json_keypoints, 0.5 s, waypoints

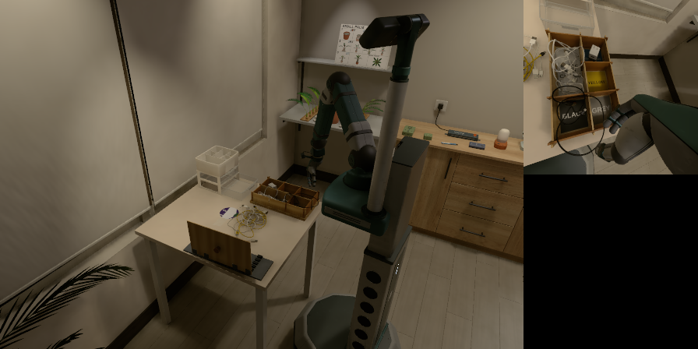R 372 -209 162, -37 40 -84, 59 -60 -54, 28, tips 15 25 124, 24 68 126, 6 68 125. Base. Camera -329 1239 1151, 50 -70 -51, -82 -58 0
{"arm": {"points": [416.0, -257.0, 262.8, 357.9, -194.7, 175.0, 386.2, -223.9, 148.8], "thumb": [15.3, 24.9, 124.5], "index": [24.2, 68.3, 125.5], "middle": [6.2, 68.1, 125.4]}, "base": [0.0, 0.0, 0.000]}

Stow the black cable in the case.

{"arm": {"points": [344.5, -272.7, 244.5, 355.1, -180.9, 165.5, 346.8, -209.2, 140.9], "thumb": [15.4, 30.5, 123.6], "index": [23.6, 65.0, 124.9], "middle": [6.1, 65.4, 124.8]}, "base": [0.1, 0.0, 0.000]}
